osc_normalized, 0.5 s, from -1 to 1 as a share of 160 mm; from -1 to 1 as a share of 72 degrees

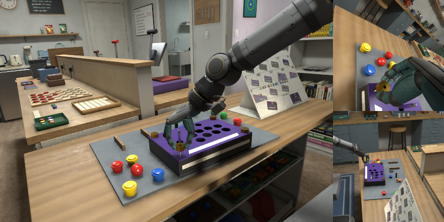R 418 226 99, 1 0 -100, 70 72 0, 18, tips 12 23 104, 20 53 106, 6 54 104. Base. Camera 1 498 358, 82 -47 -31, -51 -86 -6

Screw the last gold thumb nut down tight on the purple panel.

[0.004, 0.001, -0.062, 0.000, 0.000, 0.000, 0.92, 0.000, 0.000, 0.000, 0.000, 0.000, 0.000, 0.000, 0.000, 0.000, 0.000, 0.000, 0.000]
